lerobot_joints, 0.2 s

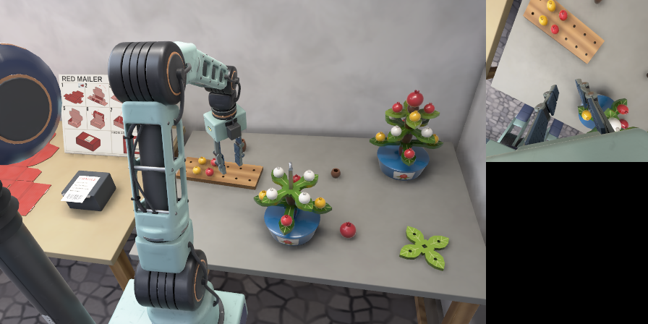R joints -2 15 -3 110 6 51 -49, 482 13 188, 7 6 -100, 71 -71 1, 44. Torso joints 288. Base. Camera -312 -261 890, 73 22 -64, 20 -97 -10
{"j1.pos": -2.4, "j2.pos": 15.0, "j3.pos": -3.3, "j4.pos": 110.3, "j5.pos": 5.6, "j6.pos": 50.7, "j7.pos": -49.1, "grip.pos": 32, "t1.pos": 287.8, "forward.pos": 0.0, "left.pos": 0.0, "turn_left.pos": 0.0}

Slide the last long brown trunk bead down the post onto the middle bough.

{"j1.pos": -3.9, "j2.pos": 21.2, "j3.pos": -2.0, "j4.pos": 104.5, "j5.pos": 7.3, "j6.pos": 48.0, "j7.pos": -46.4, "grip.pos": 35, "t1.pos": 287.8, "forward.pos": -0.2, "left.pos": -0.1, "turn_left.pos": 0.0}
